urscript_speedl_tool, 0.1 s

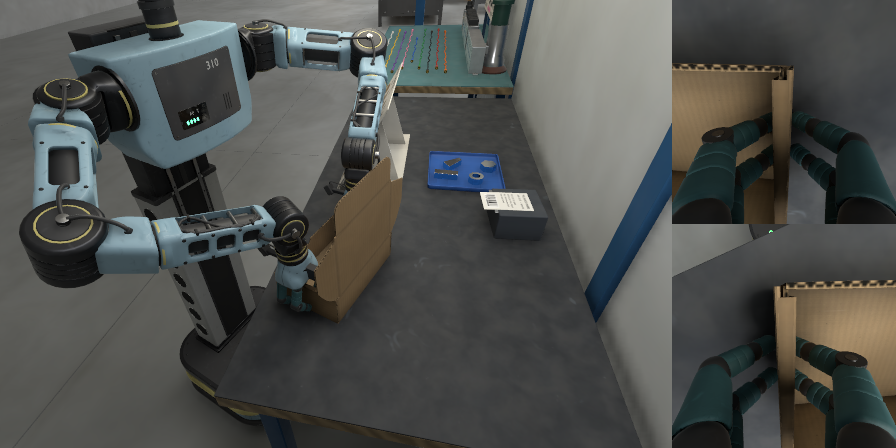R -104 611 531, 4 100 7, 55 -8 83, 6, tips 19 -14 129, 19 8 127, -19 9 127, -19 -13 130. L 17 608 723, -5 100 -7, 53 9 84, 6, tips 19 13 129, 19 -9 128, -19 -9 128, -19 13 129. Base. Camera 1435, -4 62 79, 100 6 0

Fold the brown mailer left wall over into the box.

speedl(in_tool([0.000, 0.000, 0.000, 0.00, 0.00, 0.00]), a=5) # right
rq_move(255) # right
set_thumb([0.000, 0.000, 0.000]) # right
set_index([0.000, 0.000, 0.000]) # right
set_middle([0.000, 0.000, 0.000]) # right
set_ring([0.000, -0.012, 0.004]) # right
speedl(in_tool([0.000, 0.000, 0.000, 0.00, 0.00, 0.00]), a=5) # left
rq_move(255) # left
set_thumb([0.000, 0.000, 0.000]) # left
set_index([0.000, 0.000, 0.000]) # left
set_middle([0.000, 0.000, 0.000]) # left
set_ring([0.000, 0.000, 0.000]) # left
set_base([0.121, 0.257, -0.39])
